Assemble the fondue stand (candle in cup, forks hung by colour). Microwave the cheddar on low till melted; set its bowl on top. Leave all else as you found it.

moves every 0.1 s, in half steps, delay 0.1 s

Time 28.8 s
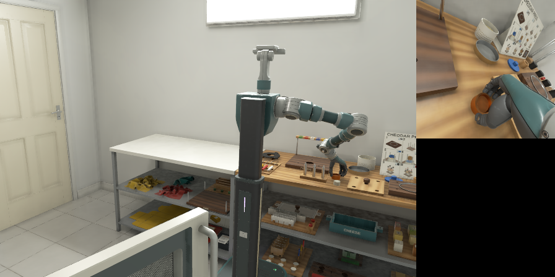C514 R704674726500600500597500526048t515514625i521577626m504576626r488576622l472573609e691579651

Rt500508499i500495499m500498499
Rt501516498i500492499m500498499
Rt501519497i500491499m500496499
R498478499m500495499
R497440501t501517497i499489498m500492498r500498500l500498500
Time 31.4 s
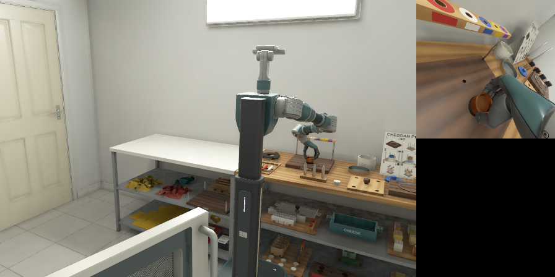C514 R682665787500600500600500500045t515516624i521575625m504576625r488569622l472571609e677590710

R496502498
R496506498
R497510501
R498516499
R498520499500502500500
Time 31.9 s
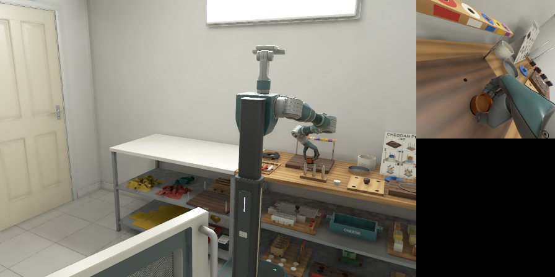C514 R682667787500600501600500501045t515516624i521575625m504576625r488569622l472571609e676590710

R496514498
R496504498500500500500
Rt499517497
hold
hold
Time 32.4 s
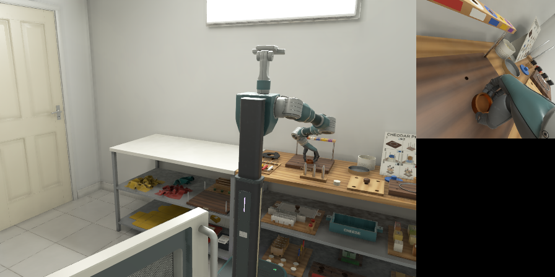C514 R682669787500600500600500500045t514516624i521575625m504576625r488569622l472571609e675592710

hold
R497504501t500509499i500495499m501496499
R497508501t501500500i500501500m500499500
Rt500499500m500501500r500501500l500501500
Rt500499500i500502500m500502500r500502500l500502500
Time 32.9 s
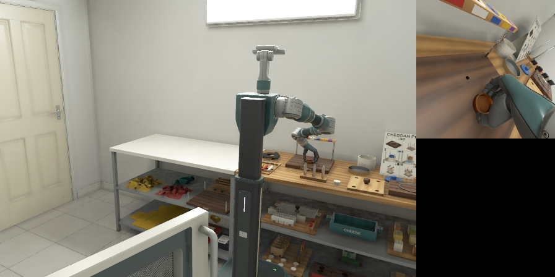C514 R682671787500600500600500500047t514514624i521576625m504576625r488569622l472571609e675592711

R496496498t500499500i500502500m500503500r500503500l500503500
Rt500498500i500503500m500503500r500504500l500504500
R498494499t500494500i500507500m500506500r500511500l500511500
R500492496t501496500i500506500r500513500l500513500
R502472477500506500500
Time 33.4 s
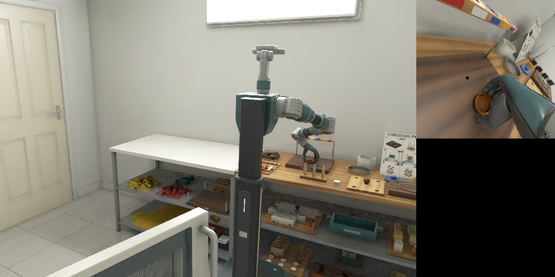C514 R682670787500600500600500500057t514510624i521582626m504582625r488578622l472580609e675592711

R505454454501512498500
R510452425499520497500
R513462403499524497500
R516468393497528497500
R517470389497528497500
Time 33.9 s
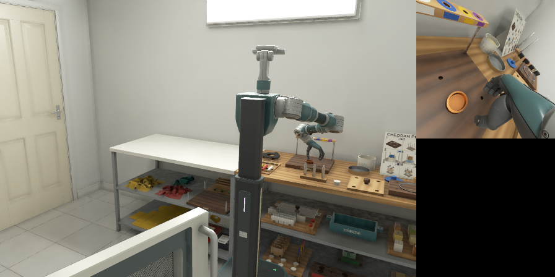C514 R684660770502600501599498485060t515509624i521584625m504584625r488585622l472587609e683588700

R515470390497528497500
R515470390499530497500
R516468391499530497500
R516468391496530498500
R516470391496528498500
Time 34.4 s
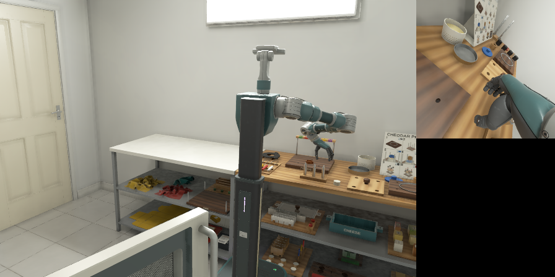C514 R689652741504600499592496460060t515509624i521584625m504584625r488585622l472587609e690584680

R516470391497528497500
R515470388497528497500
R515470390497528497500
R516480393497528497500
R514498401497528497500
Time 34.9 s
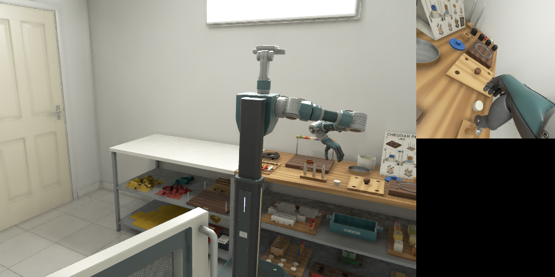C514 R693645712506600496578493438060t515509624i521584625m504584625r488585622l472587609e692577657

R510542430498520499500
R503582464500510500500
R500598489
R499588497
R496552498
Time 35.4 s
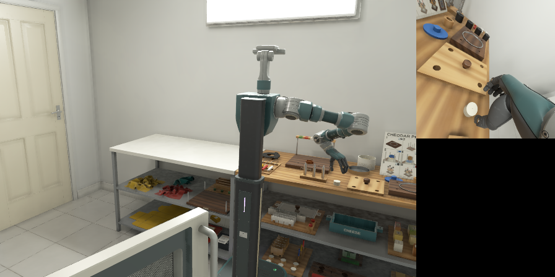C514 R696661700506600495570492429060t515509624i521584625m504584625r488585622l472587609e691578649

R496518498
hold
hold
R497520501
R497542501
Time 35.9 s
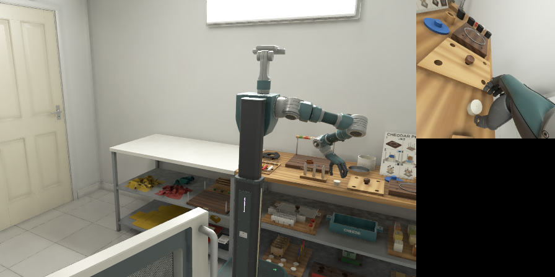C514 R696666700506600495570492429060t515509624i521584625m504584625r488585622l472587609e691581651

R496548500
R496540498
R496524498
hold
hold
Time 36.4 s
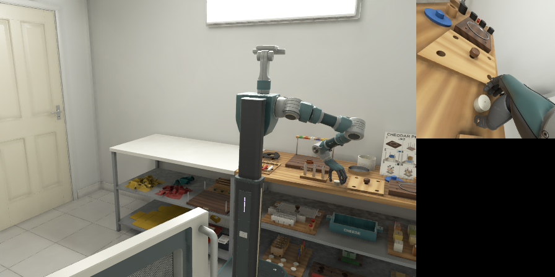C514 R695676700506600495570492429060t515509624i521584625m504584625r488585622l472587609e690585654

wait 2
Rt500505500i500497500m500497500r500497500l500497500
Rt500507500i500495500m500495500r500495500l500495500
Rm500495500r500495500l500495500
Rt500505500i500495500m500495500r500495500l500495500
Rt500504500i500495500m500495500r500495500l500495500
Ri500495500m500495500r500495500l500495500
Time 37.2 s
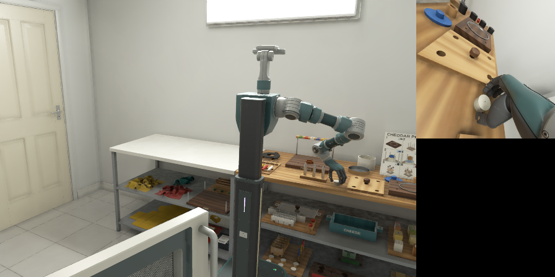C514 R695675700506600495570492429048t515516624i521579625m504579626r488580622l472581609e690585654

Rt500503500i500495500m500495500r500495500l500495500
Rt500504500i500495500m500495500r500495500l500495500
Ri500495500m500495500r500495500l500495500
Rt500504500i500495500m500495500r500495500l500495500
Rt500501500i500494500m500494500r500495500l501495500
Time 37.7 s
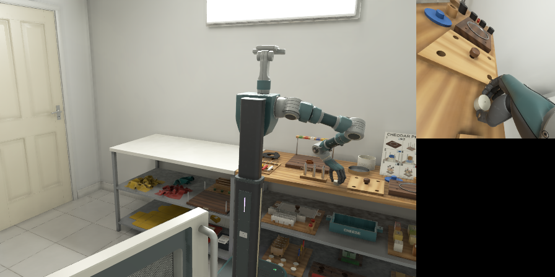C514 R695675700506600495570492429035t515521624i521571626m504571626r488572622l472573609e690585654

Rt500502500i500498500m500499500r500494500l501495500
Rt500508499i500497499m500499499
Rt501515497i499495498m500498498
R498492499t501516496i499494498
R498460499t501513497i499492498m501495498r500499500l500499500
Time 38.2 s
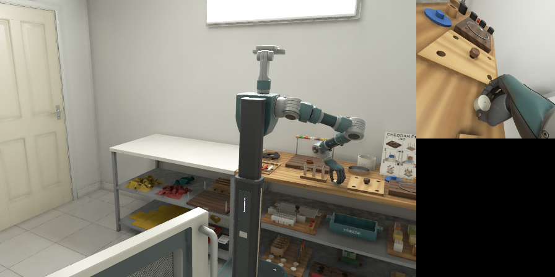C514 R695675700506600495570492429032t515522624i521570625m504569625r488564622l473566609e690585654

R497424501t500509498i500493499m501495499r500498500l500498500
R498400505i500492499
R495398515498498499500t500511498m500494499
R488426550498490499500t500513497i500492498e507484523
R484462585500484500500t501515497i499491498e507506562
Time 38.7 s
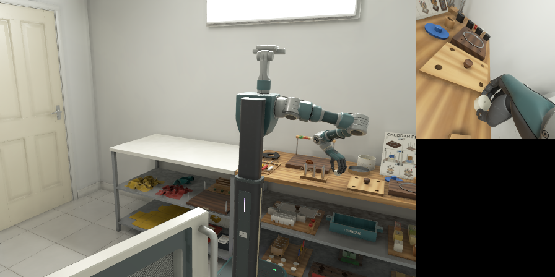C514 R695657701506600495571492430032t515523624i521569626m504569626r488562622l473564609e691578649

R480490607500482500500
R478502611500482500500
R476506610500480500500t500510498i500494498m501496498e495514599
R477508608500480500500e493494602
R479506609501480498500e489486602
